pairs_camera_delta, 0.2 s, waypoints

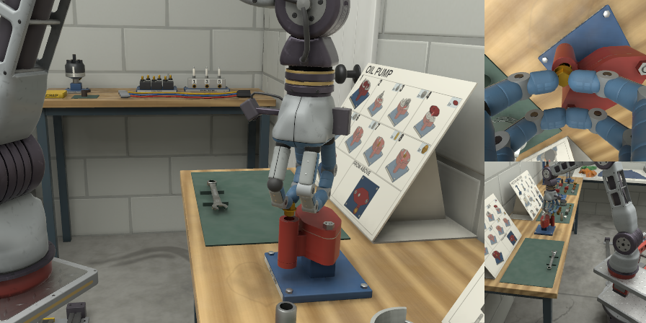R 79 61 651, -2 96 26, 44 -23 87, 7, tips 19 -12 131, 18 11 131, -18 6 129, -18 -6 130. Camera 343, 2 -96 -26

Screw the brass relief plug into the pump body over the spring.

position x=+1 y=+6 z=+2 rotation rx=-0.3 ry=+0.6 rz=-0.4 grip=-7 thumb thumb_x=+0 thumb_y=+6 thumb_z=-4 index index_x=+0 index_y=-10 index_z=-6 middle middle_x=+0 middle_y=-6 middle_z=-3 ring ring_x=+0 ring_y=+7 ring_z=-4
